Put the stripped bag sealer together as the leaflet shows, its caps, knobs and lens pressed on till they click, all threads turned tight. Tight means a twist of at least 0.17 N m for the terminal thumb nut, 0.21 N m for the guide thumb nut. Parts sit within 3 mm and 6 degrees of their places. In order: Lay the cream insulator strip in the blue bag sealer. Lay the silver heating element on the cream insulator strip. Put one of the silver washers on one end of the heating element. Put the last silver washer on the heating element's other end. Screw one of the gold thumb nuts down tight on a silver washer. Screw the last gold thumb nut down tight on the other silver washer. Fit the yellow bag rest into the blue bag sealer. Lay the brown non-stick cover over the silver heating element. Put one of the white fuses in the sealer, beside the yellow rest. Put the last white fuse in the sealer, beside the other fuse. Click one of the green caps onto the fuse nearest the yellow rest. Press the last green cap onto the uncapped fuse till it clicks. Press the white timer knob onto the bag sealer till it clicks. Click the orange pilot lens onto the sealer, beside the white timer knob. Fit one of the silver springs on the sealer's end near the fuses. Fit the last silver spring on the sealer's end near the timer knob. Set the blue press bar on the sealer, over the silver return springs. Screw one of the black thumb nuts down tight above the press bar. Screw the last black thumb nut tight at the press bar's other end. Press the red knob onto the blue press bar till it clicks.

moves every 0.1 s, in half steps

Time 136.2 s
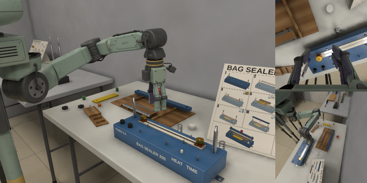C519 R511582449501600500537499407066e446537507

R437506599500490502500e405512551
R439506599502488502500e396490543
R439506599500488502500e392478533
R440504595500490502500e398490526
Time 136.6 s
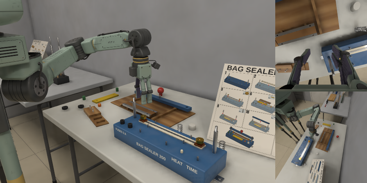C519 R500583467500600500543500410066e425536516

R438504597500490500500e397504522
R438506595502490500500e402512517
R439504597502488500500e410514511
R439506597502488502500e410516507
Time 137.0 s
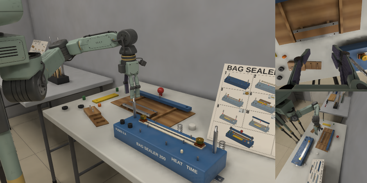C519 R486584490501600500551500414066e405538520

R439506599500490502500e414516501
R438504597500490502500e413494493
R437504599502490500500e417476486
R440504595502490500500e425486485
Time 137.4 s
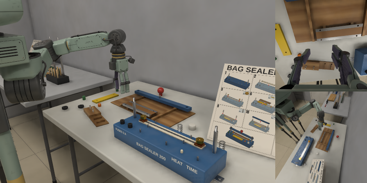C519 R475585508500600500556500417066e386538519

R439506597500490500500e433504487
R439504599500488500500e441510487
R438504597502488500500e450508487
R438506597502490500500e457512489
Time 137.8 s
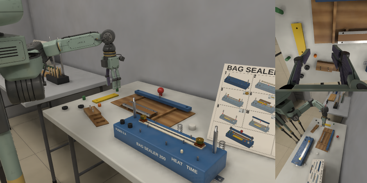C519 R461586530500600500563499422066e374540517

R440508595502490500500e465510490
R440512595502490500500e473510492
R449520581502490500500e479510493
R466530552
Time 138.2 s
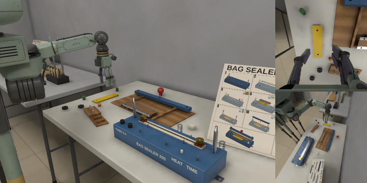C519 R450589548500600500568499427066e367542515

R484528527
R496514509
hold
R500500498
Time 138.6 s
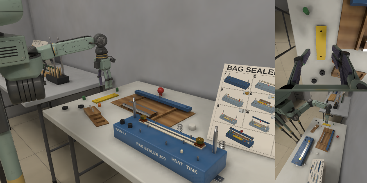C519 R448592550500600500568500427066e366544515

R500500500500498500500
hold
hold
hold
R500522498
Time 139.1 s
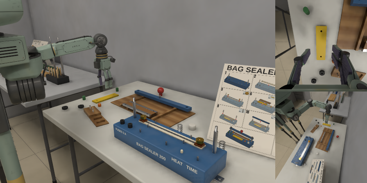C519 R448592550500600500569500427066e366544515

R500544500
R500568500e496530501
R498576500e498534502
R498562498e494526499
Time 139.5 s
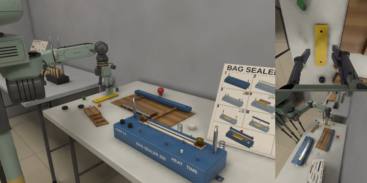C519 R448604550500600500569500427066e365550515

R498542500e496520499
R500520500
hold
hold
